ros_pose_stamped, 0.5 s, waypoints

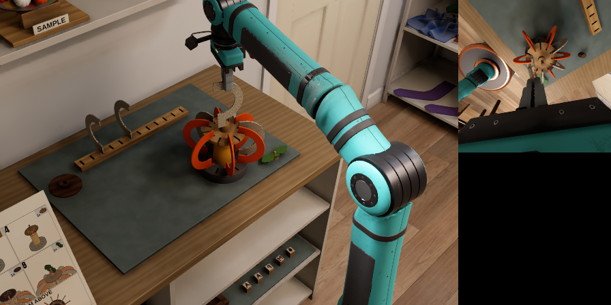R 637 -20 316, -2 -6 -100, 96 -27 0, 3. Base. Camera -365 741 1176, 60 -46 -65, -59 -81 3
pose: {position: {x: 0.6371, y: -0.0202, z: 0.3161}, orientation: {x: 0.796, y: 0.605, z: -0.024, w: 0.017}}
gripper: {position: 0.0032}
base: {forward: 0.0000, left: 0.0000, turn_left: 0.000}

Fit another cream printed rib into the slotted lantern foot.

pose: {position: {x: 0.5690, y: -0.0433, z: 0.2576}, orientation: {x: 0.942, y: 0.332, z: -0.036, w: 0.012}}
gripper: {position: 0.0002}
base: {forward: -0.0001, left: 0.0000, turn_left: 0.000}
